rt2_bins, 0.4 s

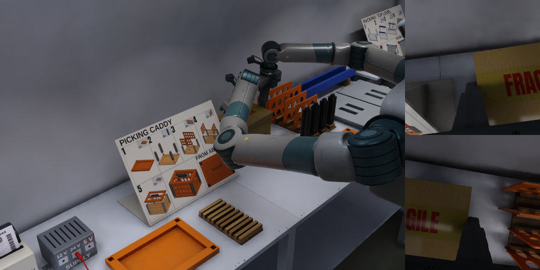R 751 -285 137, 16 -5 -99, -8 -100 3, 0. L 767 -69 130, 45 -6 -89, -7 -100 3, 0. Base. Camera -241 1135 985, 60 -63 -49, -74 -67 -3

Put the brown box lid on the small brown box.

0 128 128 112 132 133 127 255 128 128 115 131 133 127 254 128 128 128
